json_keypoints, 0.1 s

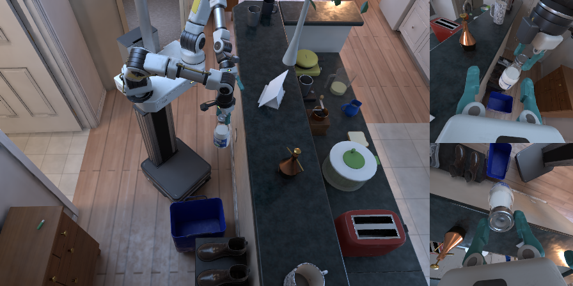R 494 -67 1373, 0 0 -100, -98 18 0, 41. L 440 43 1413, 76 -50 -42, -56 -83 -2, 72. Camera 975 -666 2340, -36 42 -83, 73 69 3
{"right": {"points": [493.6, -67.1, 1493.4, 523.8, -72.2, 1373.5, 463.7, -61.2, 1373.4]}, "left": {"points": [348.9, 103.5, 1463.1, 414.1, 5.4, 1411.9, 465.4, 81.4, 1413.8]}}

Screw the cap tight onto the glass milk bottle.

{"right": {"points": [477.3, -120.2, 1483.7, 502.1, -125.5, 1363.5, 450.7, -114.7, 1363.9]}, "left": {"points": [344.4, 86.8, 1490.5, 397.5, -11.4, 1426.9, 453.5, 61.2, 1427.6]}}
